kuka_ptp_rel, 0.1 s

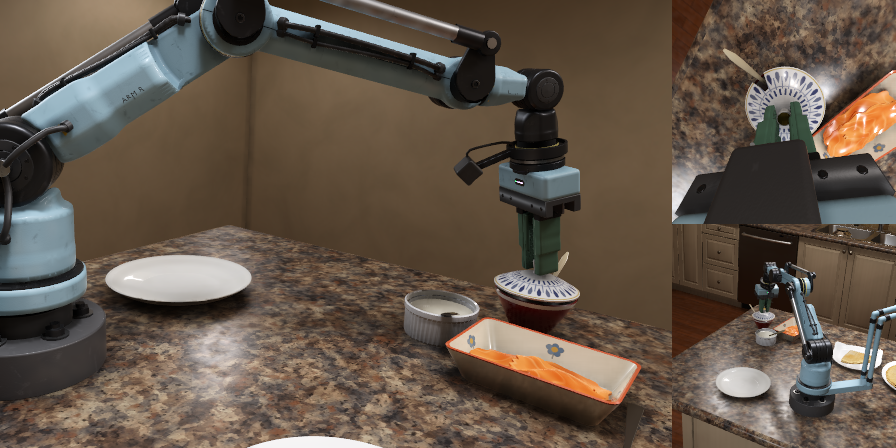R joints -1 54 100 1 78 -3, 594 12 104, 21 1 -98, 7 -100 0, 16. Camera 150 -626 309, 26 94 -24, 97 -24 8

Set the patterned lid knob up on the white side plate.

PTP_REL {A1 -0.17, A2 -2.40, A3 -2.22, A4 -0.04, A5 0.00, A6 0.17}
GRIP(0.4)
